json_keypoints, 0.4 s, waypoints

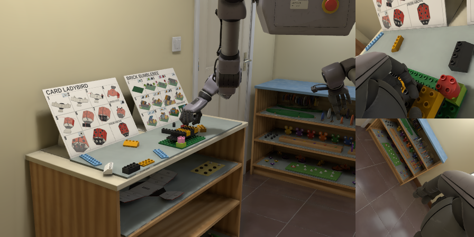R 377 -259 972, 3 -32 -95, 96 -24 11, 96, tips 15 -12 123, 26 105 124, 5 106 125, -16 106 122, -40 102 103. L 453 367 868, 0 0 -100, 46 -89 0, 4, tips 15 -33 108, 22 -60 109, 5 -43 72, -11 -39 65, -27 -38 59. Base. Camera -1301 284 1361, 96 8 -25, 9 -100 1
{"right": {"points": [373.4, -221.4, 1085.5, 320.6, -245.2, 965.5, 432.5, -273.2, 977.9], "thumb": [15.0, -12.1, 123.1], "index": [25.9, 105.4, 124.4], "middle": [5.0, 106.3, 125.3], "ring": [-16.1, 106.2, 121.7], "little": [-39.7, 102.0, 103.2]}, "left": {"points": [452.2, 367.2, 988.0, 458.1, 356.4, 868.0, 447.0, 377.8, 868.0], "thumb": [15.3, -32.8, 108.1], "index": [22.1, -60.3, 109.5], "middle": [5.0, -43.5, 72.4], "ring": [-11.3, -39.4, 64.6], "little": [-27.1, -37.6, 58.8]}, "base": [0.0, 0.0, 0.000]}

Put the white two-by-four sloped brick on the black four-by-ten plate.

{"right": {"points": [373.6, -221.9, 1085.7, 320.7, -245.1, 965.6, 432.6, -273.3, 977.8], "thumb": [15.0, -12.0, 123.1]}, "left": {"points": [452.2, 366.8, 991.1, 458.4, 355.8, 871.1, 446.6, 378.4, 871.2], "thumb": [15.2, -31.7, 108.4], "index": [21.6, -61.0, 109.7], "middle": [5.0, -43.3, 74.7], "ring": [-11.5, -39.6, 65.5], "little": [-27.2, -37.8, 59.5]}, "base": [0.2, -0.2, 0.000]}
